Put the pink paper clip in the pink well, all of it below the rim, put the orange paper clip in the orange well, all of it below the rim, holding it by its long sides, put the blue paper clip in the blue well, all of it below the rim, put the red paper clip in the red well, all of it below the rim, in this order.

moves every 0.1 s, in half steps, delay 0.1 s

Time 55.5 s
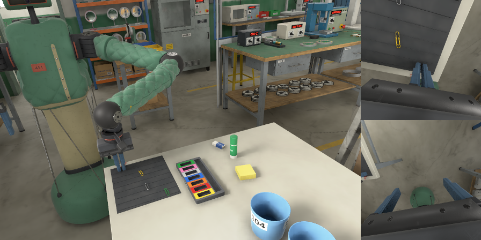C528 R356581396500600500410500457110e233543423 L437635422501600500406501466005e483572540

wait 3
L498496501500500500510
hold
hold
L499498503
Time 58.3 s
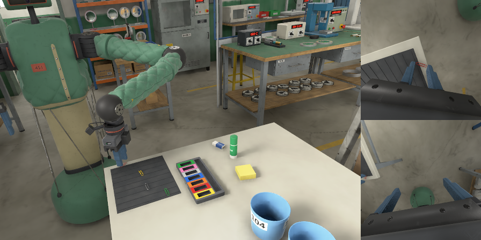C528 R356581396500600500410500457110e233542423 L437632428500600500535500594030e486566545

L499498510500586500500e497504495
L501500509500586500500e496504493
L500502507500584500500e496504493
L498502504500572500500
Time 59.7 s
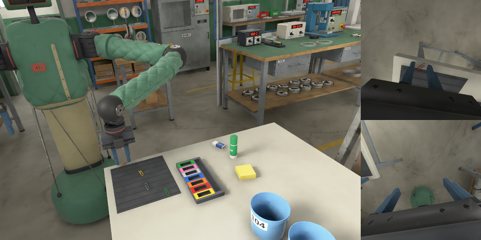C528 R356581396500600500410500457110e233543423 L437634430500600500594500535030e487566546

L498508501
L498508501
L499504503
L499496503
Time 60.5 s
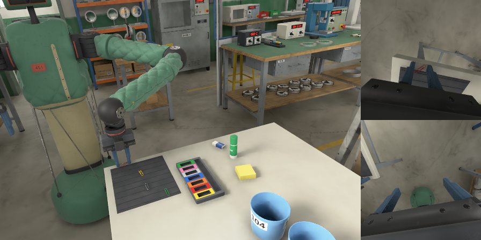C528 R356581396500600500410500457110e233543423 L437636430500600500594500535030e487567546

hold
L497498499
L497498499499500503500
L494498499
L493498500
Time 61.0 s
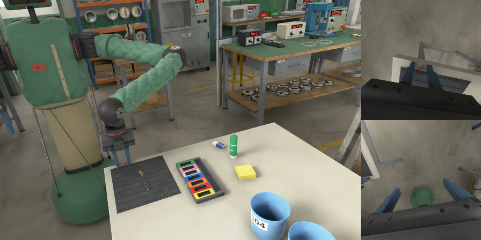C528 R356581396500600500410500457110e233543423 L436635430499600500594501535031e487567546

L489500497
L487498498
L486498497
L486498497
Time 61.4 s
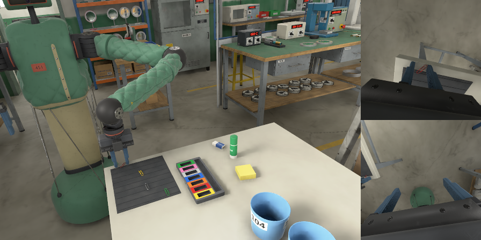C528 R356581396500600500410500457110e233543423 L434635429499600500594501535031e486567545

L486500497
L489498497
L493498500500500500500
L496498500501500497500
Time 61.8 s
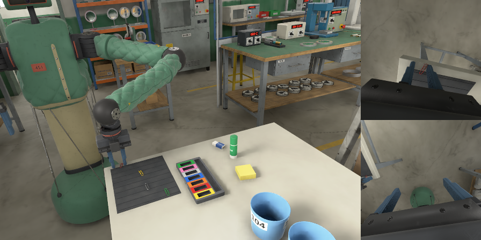C528 R356581396500600500409500457110e233543423 L433636428499600500594501535031e485567543

hold
hold
hold
L504498507
L509498511
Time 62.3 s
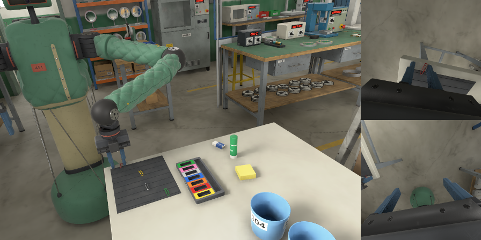C528 R356581396500600500409500457110e233543423 L432636428500600500594500535030e485567543

L508498509
hold
L501500502
L501500502500500500497
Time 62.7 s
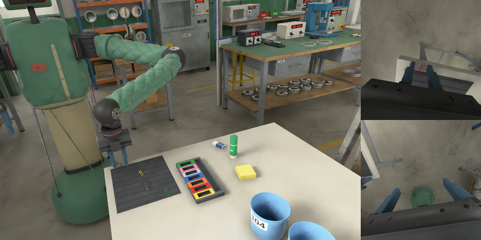C528 R356581396500600500409500457110e233543423 L434636429500600500594500535031e486567544

L501500502500500500496
hold
L499500503500500500497
hold
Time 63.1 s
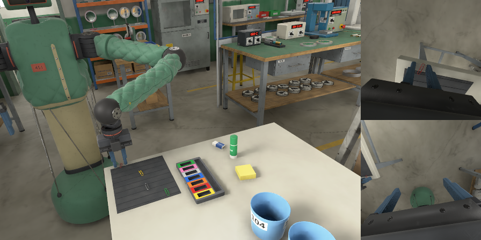C528 R356581396500600500410500457110e233543423 L434636429500600500594500535023e486567544

L499500503500500500497
hold
L499500503500500500497
hold
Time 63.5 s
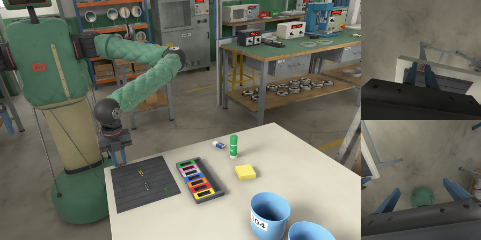C528 R356581396500600500409500457110e233543423 L434636429500600500594500535018e486567544

L499500503500500500497
hold
L499500503500500500497
hold
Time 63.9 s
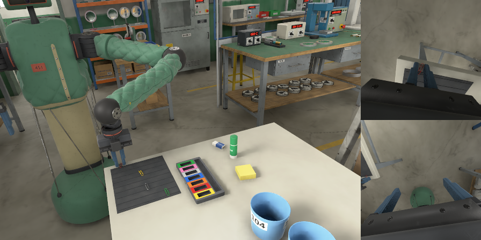C528 R356581396500600500409500457110e233543423 L434636429500600500594500535012e486567544

L499500503500500500497
hold
L498500501500500500497
hold
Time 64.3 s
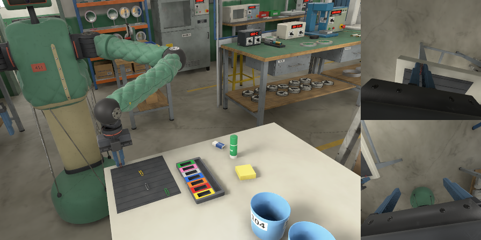C528 R356581396500600500410500457110e233543423 L434635429500600500594500535001e486567544

hold
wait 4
L499490503
L501482502500498500500
L502468499500490500500
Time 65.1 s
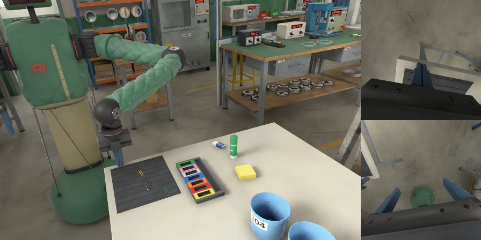C528 R356581396500600500410500457110e233543423 L434635429500600500594500535001e486567544

L505460497500480500500
L523456484500468500500
L544458468500456500500e489486478
L565472453500452500500e484490470
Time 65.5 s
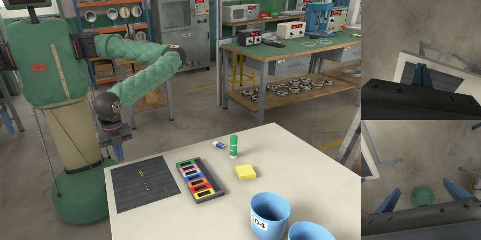C528 R356581397500600500409500457110e233542423 L437628427500600500586500551001e486564544

L582484443500452500500e479496461
L591494437500452500500
L591496435499450498500
L590498436499450498500
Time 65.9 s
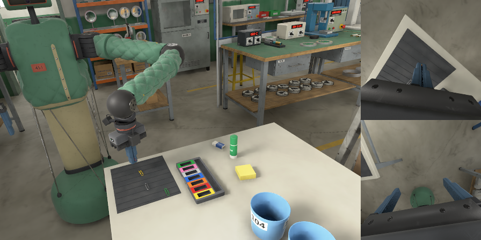C528 R356581396500600500410500457110e233543423 L452625417499600500567500574001e484562540

L588498437499452498500
L590498436499452498500e451504432
L590496436499452498500e442504421
L591496435499452498500e431502414
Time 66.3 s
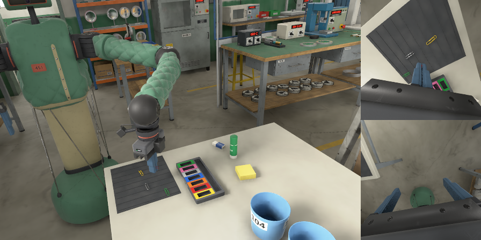C528 R356581396500600500410500457110e233542423 L473625401499600501533500594001e476562527

L591498437499452498500
L586496449499454498500
L586496464499454498500
L578502490498456497500
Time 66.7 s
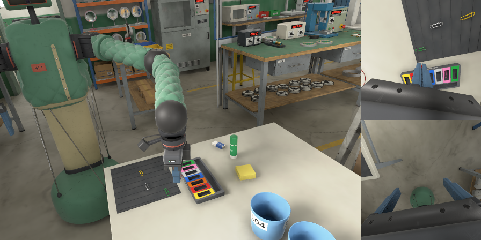C528 R356581396500600500410500457110e233543423 L492625390498600501500499600001e463562512

L567512510498454497500
L548522520499460498500
L523528514499468498500
L504524507501480497500
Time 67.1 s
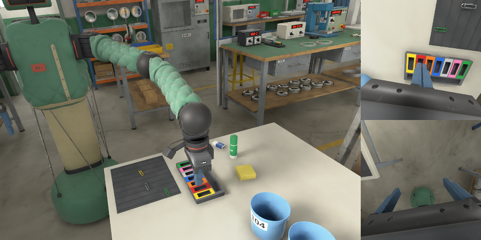C528 R356581396500600500409500458110e233542423 L505629390499600500470500595001e460564510

L496510505
hold
hold
L497494507498500501513
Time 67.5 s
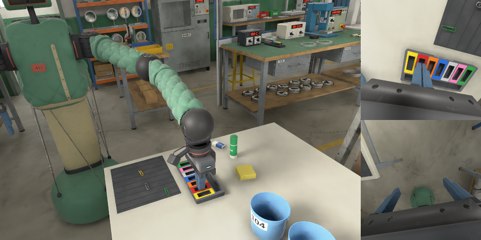C528 R356581396500600500410500457110e233543423 L505632390500600501464499593001e460565509

L497496507
hold
hold
hold
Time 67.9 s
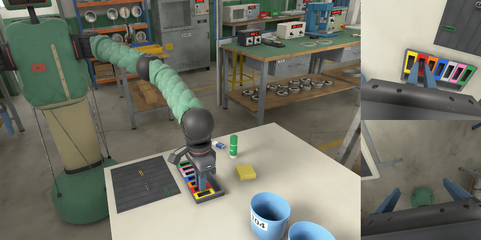C528 R356581396500600500410500457110e233543423 L505632390499600500464500593014e460565510

hold
hold
L506494510
L518494515
L525494518
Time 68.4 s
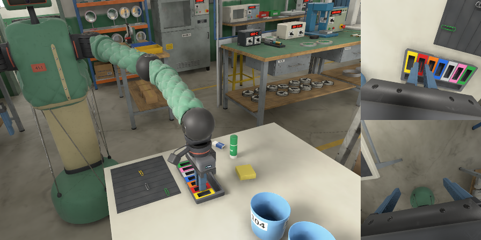C528 R356581396500600500410500457110e233543423 L506631390500600500464500593014e460565510

L526496519
L520496518
L512496516
L504496514
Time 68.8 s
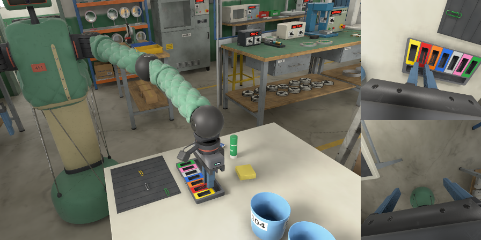C528 R356581396500600500409500457110e233543423 L512631392499600500464500593014e459565509

hold
hold
L495496510500500500486
hold
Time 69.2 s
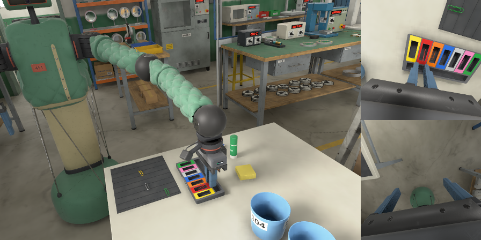C528 R356581396500600500409500457110e233543423 L514631393499600500464500593014e459565508

hold
hold
hold
L491494508
L488494507
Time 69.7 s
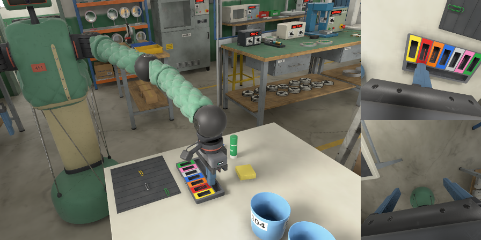C528 R356581396500600500410500457110e233543423 L514632393499600500464499593000e458565508

L485496507
L488496507
L487496506
L487494506
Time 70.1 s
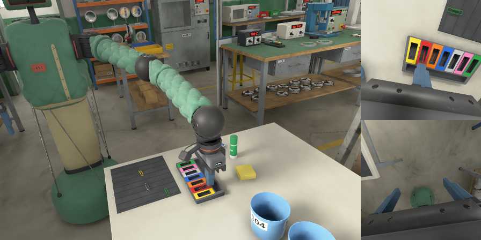C528 R356581396500600500409500457110e233543423 L512632393499600500464499593000e459565508

L488496507
L488496507
L491494508
L493490507500500500520
